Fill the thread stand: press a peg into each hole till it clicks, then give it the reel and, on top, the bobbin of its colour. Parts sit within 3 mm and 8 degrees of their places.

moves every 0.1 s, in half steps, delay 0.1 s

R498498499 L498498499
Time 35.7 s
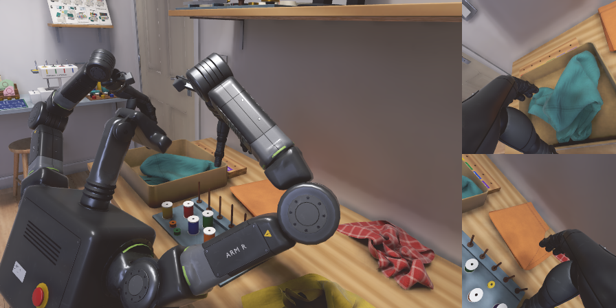C523 R505574424500600500560500580096t515488623i521606624m504606625r487607622l472604602e537571360 L429580497500600500440500420096t515512623i521394624m504394625r487393622l472396602e353578497

hold
Li501500500r500511501l500502501
Li502500500m501500500r500542494l502524507
Lm502500500r502564467l506554496
Li502500500r503552448l507562468
Lr502525453l504539454
Lr501504475l502512462
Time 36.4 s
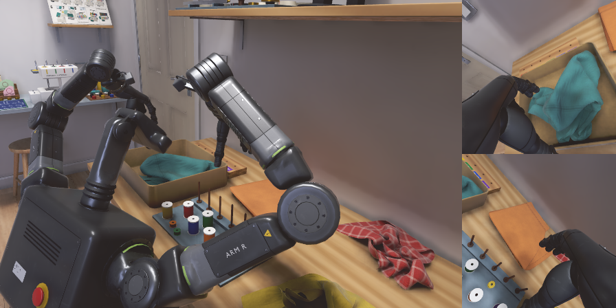C523 R505574424500600500560500580096t515488623i521606624m504606625r487607622l472604602e537571360 L429580497500600500440500420096t515512623i523395624m506394625r490460582l478458588e353578497

hold
Lr500499497
Ll500500498
R500500497 L500500497
hold
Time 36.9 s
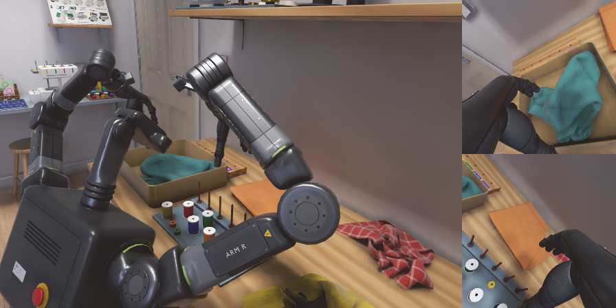C523 R505574424500600500560500580096t515488623i521606624m504606625r487607622l472604602e537571360 L429580497500600500440500420096t515512623i524395624m506394625r490460566l478461560e353578497

Re502494494 Le496494499
L500498500
R498498499e502486489 Le487486497
Re505488488 Le487486497
Re503484484 Le484480494
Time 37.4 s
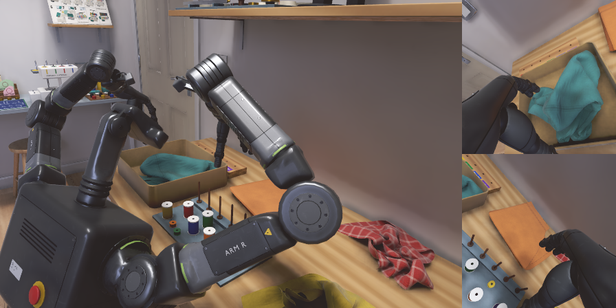C523 R506574424500600500560500580096t515488623i521606624m504606625r487607622l472604602e537568358 L429580497500600500440500420096t515512623i524395624m506394625r490460566l478461560e351575496

Re503486484 L498502499e485484495
R500502500e502484483 Le485482495
Re500480482 Le485478493
Re501478480 Le482476490
Re500476479 Le482474490
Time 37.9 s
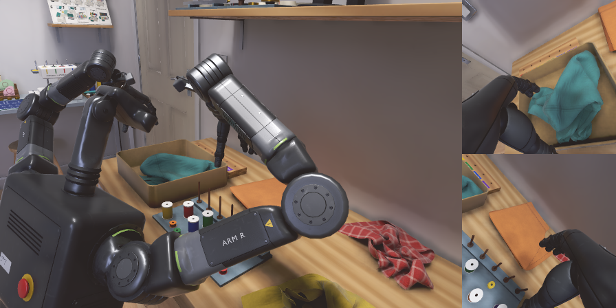C523 R506574424500600500560500580096t515488623i521606624m504606625r487607622l472604602e537564353 L429580497500600500440500420096t515512623i524395624m506394625r490460566l478461560e347570494

Re500474479 Le482470490
Re500474479 Le482470490
Re498472477 Le481468489
Re497470476 Le482466487
Re497470479 Le483466489
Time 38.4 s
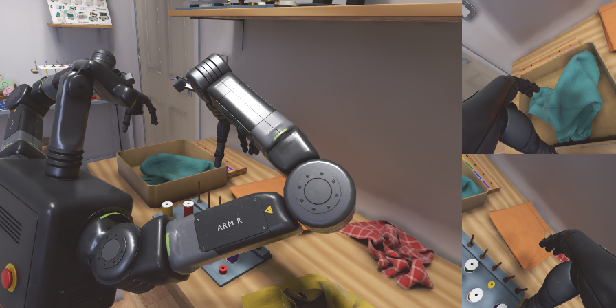C523 R506574424500600500560500580096t515488623i521606624m504606625r487607622l472604602e536556348 L429580497500600500440500420096t515512623i524395624m506394625r490460566l478461560e342562491

Re497468479 Le483464489
Re495466478 Le483462489
Re494466479 Le485462487
Re496470483 Le488466490
Re496468483 Le489466491
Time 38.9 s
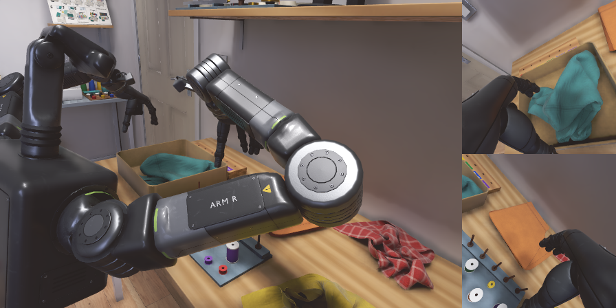C523 R506574424500600500560501580096t515488623i521606624m504606625r487607622l472604602e535548343 L429580497500600500440500420096t515512623i524395624m506394625r490460566l478461560e338553488

Re496466483 Le489462488
Re494466485 Le489462488
Re496470486 Le492466491
Re495468488 Le492466491
Re496470489 Le494468492
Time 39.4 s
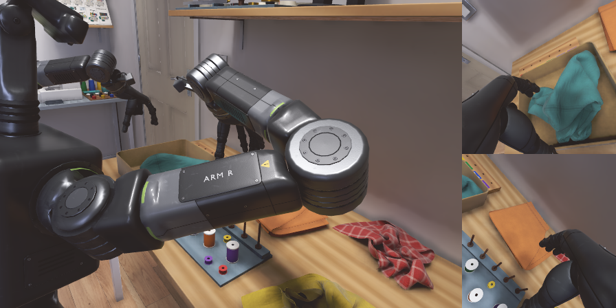C523 R506574424500600500560501580096t515488623i521606624m504606625r487607622l472604602e534540339 L429580497500600500440500420096t515512623i524395624m506394625r490460566l478461560e336544486

Re496468489 Le494466492
Re496466489 Le494464492
Re495464491 Le495462493
R498498496e496466492 Le496462492
Re495466493 Le498462493
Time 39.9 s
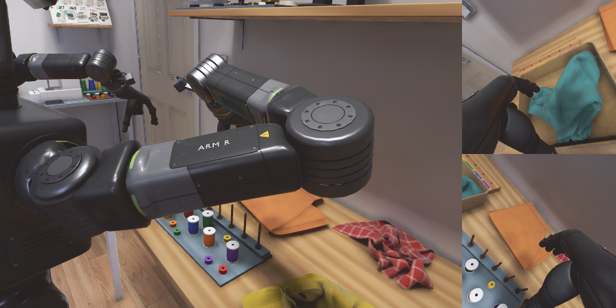C523 R506574424500600500560501580096t515488623i521606624m504606625r487607622l472604602e533532337 L429580497500600500440500420096t515512623i524395624m506394625r490460566l478461560e335535484

Re497468495 Le498466493
Re497470497 Le498468496
Re497468497 L500496497e501466496
Re497468497 Le500466497
R498498499e497468500 Le501466496
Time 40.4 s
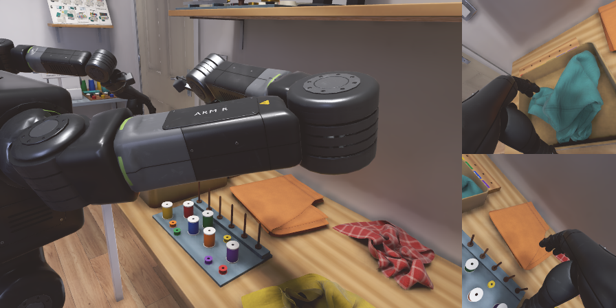C523 R506574424500600500560501580096t515488623i521606624m504606625r487607622l472604602e532524336 L429580497500600500440500420096t515512623i524395624m506394625r490460566l478461560e334527483

Re497472500 L498498499e501470498
Re499472502 Le501470498
Re499470502 Le501470498
Re499470502 Le503468500
Re499474502 L498498499e503472500
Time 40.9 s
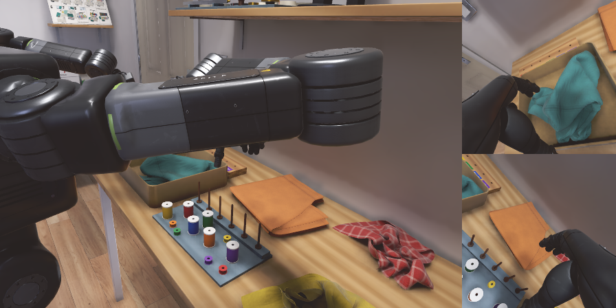C523 R505574424500600500560500580096t515488623i521606624m504606625r487607622l472604602e531517336 L429580497500600500440500420096t515512623i524395624m506394625r490460566l478461560e335519483

R500498497e499478502 Le503476500
Re499482502 Le504480501
R498494499e500484503 Le503482500
Re500486503 Le503486500
Re500488503 L498496499e503488500
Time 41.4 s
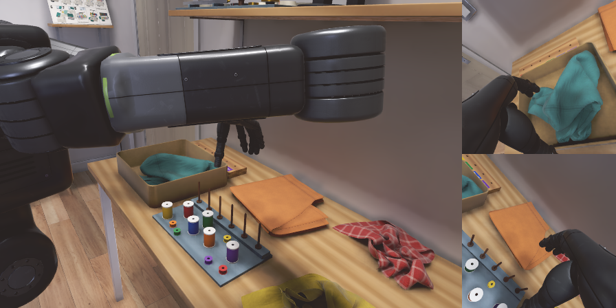C523 R505574424500600500560500580096t515488623i521606624m504606625r487607622l472604602e531512337 L429580497500600500440500420096t515512623i524395624m506394625r490460566l478461560e336514483

Le500486500
Re500490500 Le502488501
hold
Re500492500 Le502496501
hold
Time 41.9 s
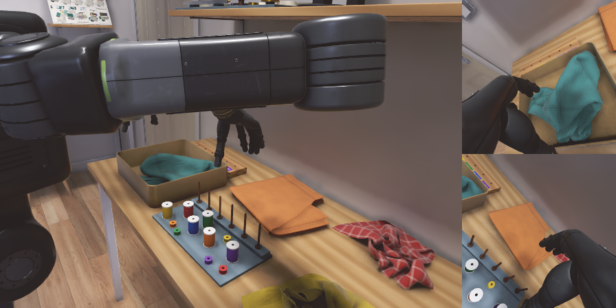C523 R505574424500600500560500580096t515488623i521606624m504606625r487607622l472604602e531510337 L429580497500600500440499420096t515512623i524395624m506394625r490460566l478461560e337512483

hold
hold
hold
hold
B500501497
B499506490
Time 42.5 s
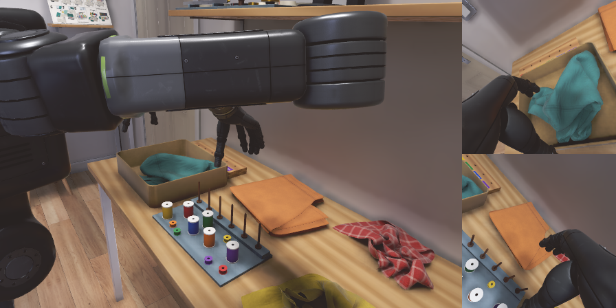C523 R506574424500600500560500580096t515488623i521606624m504606625r487607622l472604602e531510337 L429580497500600500440500420096t515512623i524395624m506394625r490460566l478461560e337512483

B498513478
B497520466
B497525455
B497531446
B497536437
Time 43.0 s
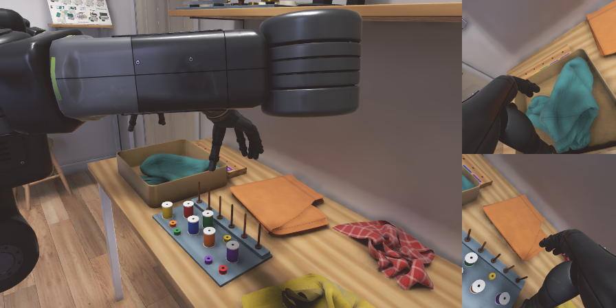C523 R502574415500600500571500571096t515488623i521606624m504606625r487607622l472604602e516510326 L436580498500600500429500429096t515512623i524395624m506394625r490460566l478461560e343512497

B496539431
B496542426
B496545422
B497545421
B496545421
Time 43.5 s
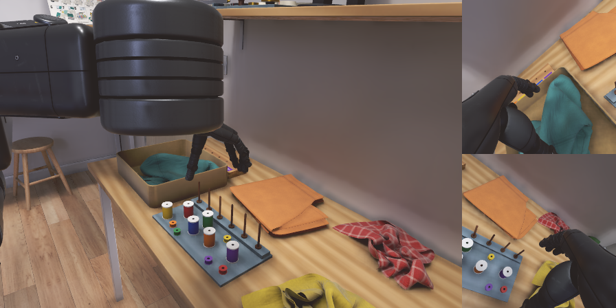C523 R493573400500600500587500549096t515488623i521606624m504606625r487607622l472604602e482510310 L452580497500600500413500451096t515512623i524395624m506394625r490460566l478461560e362512522

B496544423
B496541427
B497539432
B497534440
B497529448
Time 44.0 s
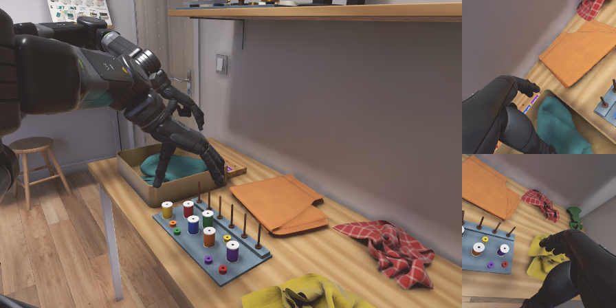C523 R480573388500600500597500524096t515488623i521606624m504606625r487607622l472604602e446510304 L466580493500600500403500475096t515512623i524395624m506394625r490460566l478461560e386512540

B497524458
B498518469
B499511481
B499504492
hold
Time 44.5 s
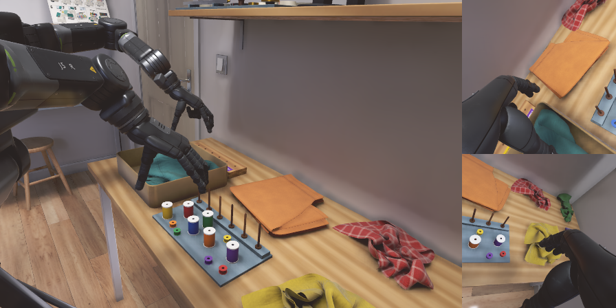C523 R475573385500600500599500514096t515488623i521606624m504606625r487607622l472604602e432510304 L472580491500600500401500486096t515512623i524395624m506394625r490460566l478461560e397512545

hold
hold
hold
hold
E508509
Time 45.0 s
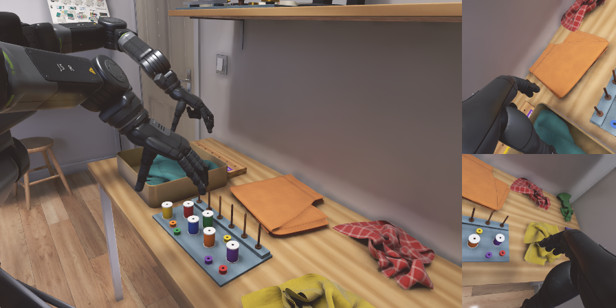C523 R475574384500600500599500514096t515488623i521606624m504606625r487607622l472604602e433510304 L472580490500600500401500485096t515512623i524395624m506394625r490460566l478461560e396512545

E532533
E565566
E594595
E608609
E601602
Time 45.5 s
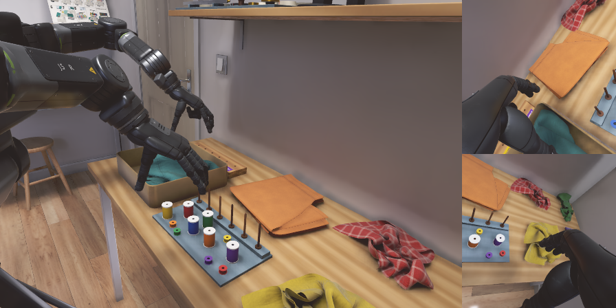C523 R475574384500600500599500514096t515488623i521606624m504606625r487607622l472604602e433510305 L472580490500600500401500485096t515512623i524395624m506394625r490460566l478461560e396512545

E575576
hold
hold
hold
hold
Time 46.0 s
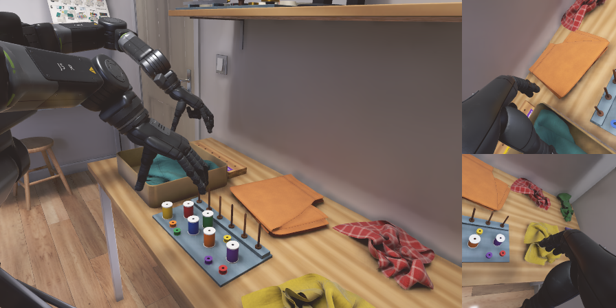C523 R475574384500600500599500514096t515488623i521606624m504606625r487607622l472604602e433510305 L472580490500600500401500485096t515512623i524395624m506394625r490460566l478461560e396512545

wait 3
L498496499
Re498504499 Le499502502
R498496499
Re497512496 Le496514503
Re497516496 L498494499e494518503
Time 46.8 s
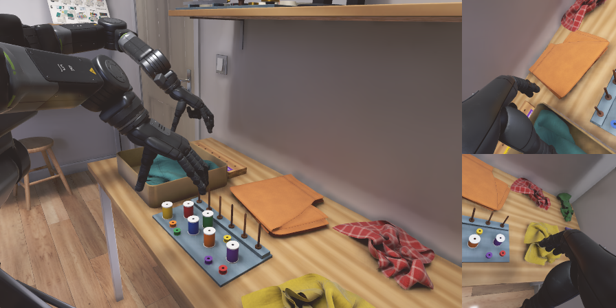C523 R475573384500600500599500514096t515488623i521606624m504606625r487607622l472604602e432511304 L472580490500600500401500485096t515512623i524395624m506394625r490460566l478461560e396513545

Re497524496 Le496528503
Re497524496 Le495526504
Re497520496 Le496522503
Re497524496 Le496524503
Re499528497 Le496530503
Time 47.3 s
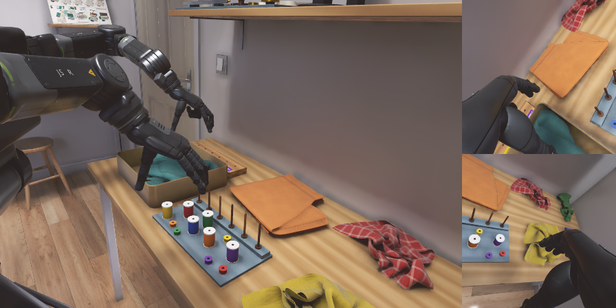C523 R475573384500600500599500514096t515488623i521606624m504606625r487607622l472604602e432517304 L472580490500600500401500485096t515512623i524395624m506394625r490460566l478461560e395519546

Re499530497 Le498532504
Re501530498 Le498532504
Re501528498 Le498530504
Re503524499 L498498499e501526503
R498500499e503520499 Le499520502
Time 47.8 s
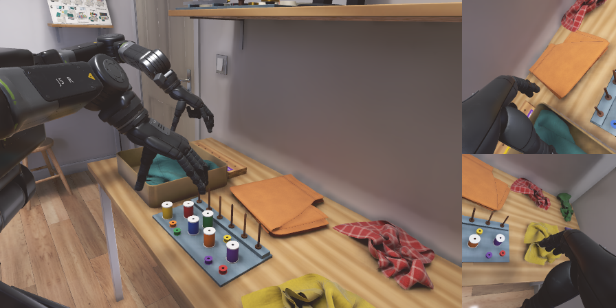C523 R475573384500600500599500514096t515488623i521606624m504606625r487607622l472604602e432524303 L472580490500600500401500485096t515512623i524395624m506394625r490460566l478461560e395527546

Re502512501 L498498499
hold
hold
hold
hold
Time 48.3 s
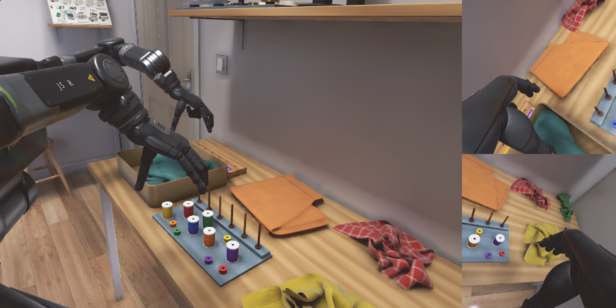C523 R475573384500600500599500514096t515488623i521606624m504606625r487607622l472604602e432525303 L472579490500600500401500485096t515512623i524395624m506394625r490460566l478461560e395528547

hold
R501500482 L506504489500502500500t500499500i500503501m500501500
R505500462 L514508478500504500500t500494501i500510501m500507500
R508498436 L527512460500506500500t500489501i500515501m500512500
R511498417 L534516446500508500500t500486501i500512500m500512500
R512500404 L546522429500512500500t500487500i500510500m500512500
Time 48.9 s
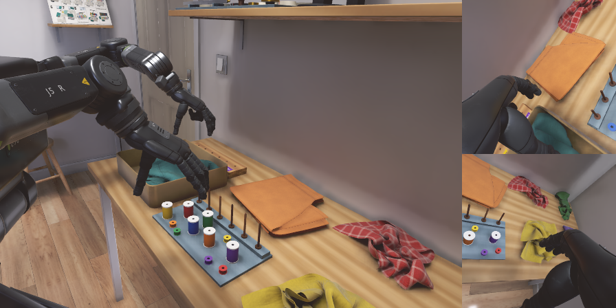C523 R476573376500600500599500514096t515488623i521606624m504606625r487607622l472604602e424529296 L475582485500600500401499488084t515504624i524407626m506403625r490460566l478461560e402528543

R512500399 L554528418500514500500t500488500i500511500m500512500
R511498410 L560530412501516498500t500487500i500511500m500512500
R509498425 L562532413501516498500t500487500i500511500m500512500e580510434
R506498448 L561530415499516497500t500489500i500512500m500512500e571510434
R505498466 L558530415498514499500t500490500i500513500m500512500e565510431
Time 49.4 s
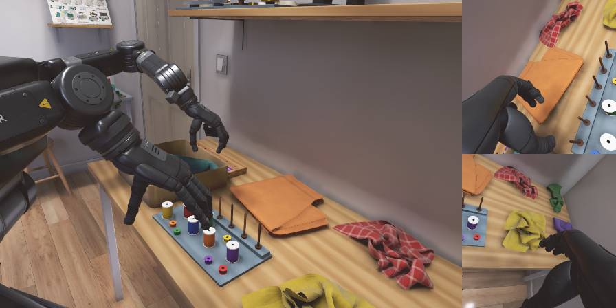C523 R479574354500600500599500515096t515488623i521606624m504606625r487607622l472604602e409537287 L490589465499600501400499501047t515484624i524423626m506421625r490460566l478461560e421530528

R501496485 L558528415498514499500t500491500i500506500m500511500
R498500495 L558532415500516500500t500492500i500505500m500505500
L558532415499516497500t500497500m500504500
L559530414499516497500t500501500m500501500
L559530414499514497500t500495499i499504499m500505499r500500499l501500499e545526410
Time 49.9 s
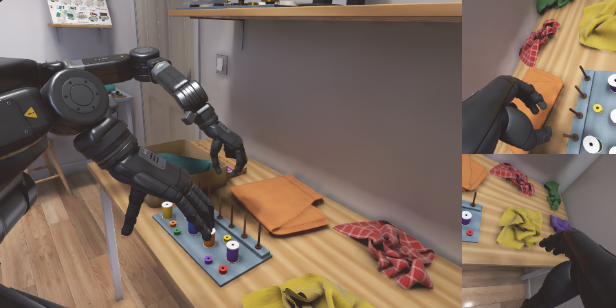C523 R480574351500600500599500514096t515488623i521606624m504606625r487607622l472604602e407538286 L504597443499600500401499514026t515474624i524434626m506433625r490460566l478461560e436536508

L558530415498514499500t500498500i500500499m501501500r500501500l501500500e540528406
L557532417500514500500t500495499i500502499m500502499r500500499l500500499e534534400
L554532422498514499500t500501500i500498500m500499500r500500501l500500501e526538403
L545534435499512497500m500499500l501500500
L535534453499510497500l501500500
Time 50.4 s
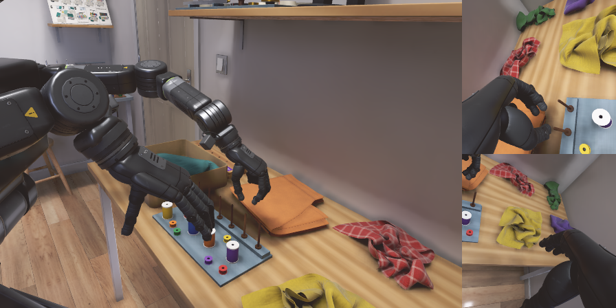C523 R480574351500600500599500514096t515488623i521606624m504606625r487607622l472604602e407537286 L519605422499600500403499526021t515471624i523435625m506435625r490460566l479461560e443544485

L520530472
L510524485
L502514496
hold
L498498504
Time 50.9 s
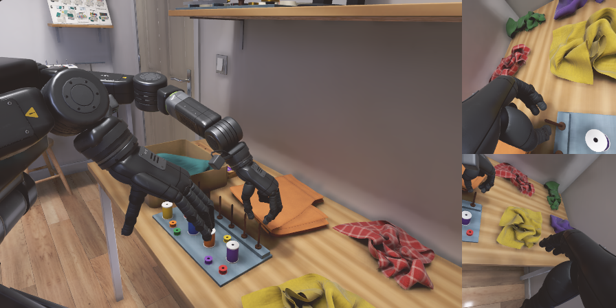C523 R480574351500600500599500514096t515488623i521606624m504606625r487607622l472604602e407537286 L523612416500600500404500529023t515472624i523434625m506434625r490460566l479461560e444548479

hold
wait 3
R496494503 L496496503
hold
hold
hold
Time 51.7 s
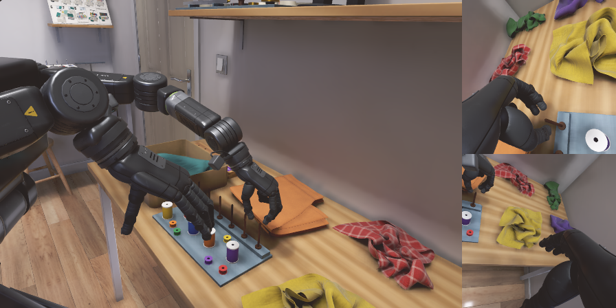C523 R480573351500600500599500514096t515488623i521606624m504606625r487607622l472604602e407537286 L523611417500600500404500529023t515472624i523434625m506434625r490460566l479461560e444548479

L500518504t500498500i500501500m500502500
L501540507t500496500i500503500m500504500
L500550504m500504500
L499538502t500496500i500503500m500504500e498536492
L497520501t500497500i500504500m500504500
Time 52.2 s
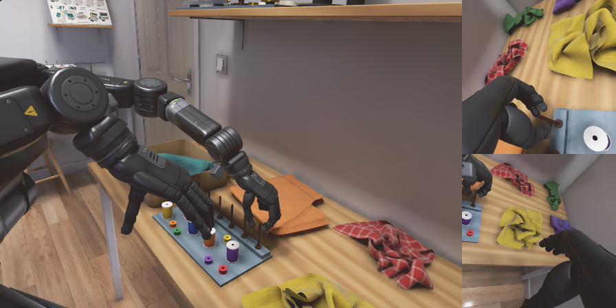C523 R480573351500600500599500514096t515488623i521606624m504606625r487607622l472604602e407537286 L523620417500600500404500529016t515469624i523437625m506439625r490460566l479461560e443554478

Lt500497500m500504500
Lt500497500i500504500m500505500
Lt500497500i500504500m500505500
Lt500497500i500504500m500505500
Lt500497500i500504500m500505500
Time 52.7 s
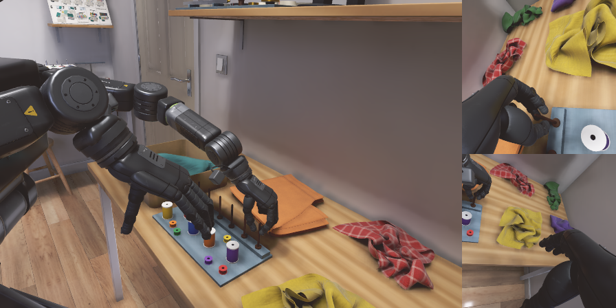C523 R480573351500600500599500514096t515488623i521606624m504606625r487607622l472604602e407537286 L523621417500600500404500529005t515464624i523443625m506446625r490460566l479461560e443555478

Lt500497500i500504500m500504500
Lt500496500i500504500
L497494501i500504500
L497482501t499500500i500501500r500500499
L498466504l500500499
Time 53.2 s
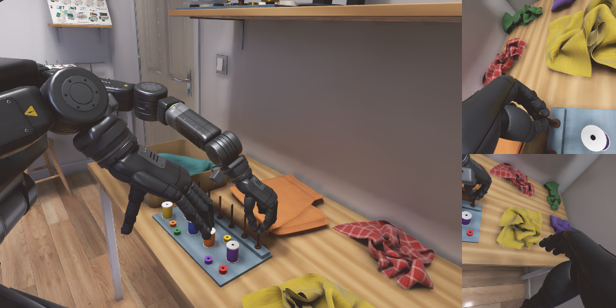C523 R480573351500600500599500514096t515488623i521606624m504606625r487607622l472604602e407538286 L523620417500600500404500529000t515461624i524447626m506449625r490460566l479461560e443555478

L497452510
L495446525500498500500t500498500i500501500m500501500r500500499
L491448559500496500500l500500499
L488456589500494500500r500500499
L485474610500492500500m500502499e480478594
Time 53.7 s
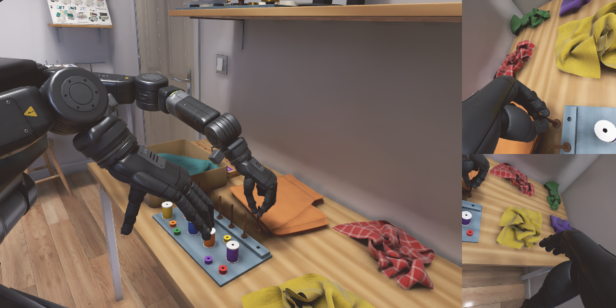C523 R480573351500600500599500514096t515488623i521606624m504606625r487607622l472604602e407537286 L522608427500600500404500527000t515461625i524447626m506450625r490460565l479461558e442548489

L484490617500490500500t500498499i500502499e475484591
L483498618499490502500e470490588
L484498617499492502500e466496582
R497498501 L484500617500492500500e461498579
L483500618500492500500e459498575
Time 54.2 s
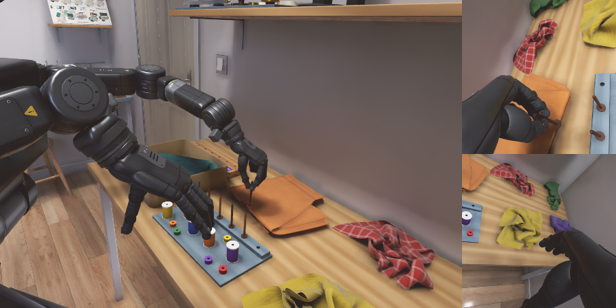C523 R480573351500600500599500514096t515488623i521606624m504606625r487607622l472604602e407537286 L519607455500600500402500519000t515461624i524448625m506451625r490460564l479461558e435546511

L483502618500492500500m500501500e461500567
L484500617502492501500e456500563
L484500617502492501500e457500558
L484500617500490500500e457500554
L485500619500490500500e453502552
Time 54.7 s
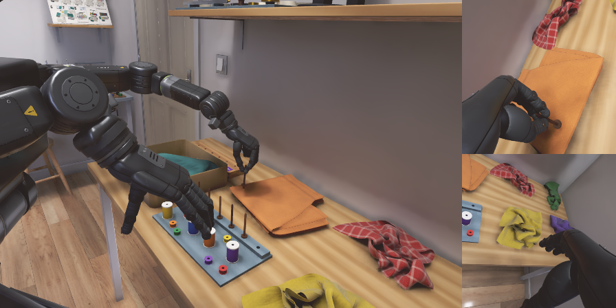C523 R480574351500600500599500514096t515488623i521606624m504606625r487607622l472604602e407538286 L515608484500600500401500512000t515461624i524448625m506451625r490460564l479461558e424546527

L485498619500490500500e454502546
L483500618500492500500e454502543
L484500617500492500500e459502537
L484500617500492500500e462504532
L484500617500490500500e467504527
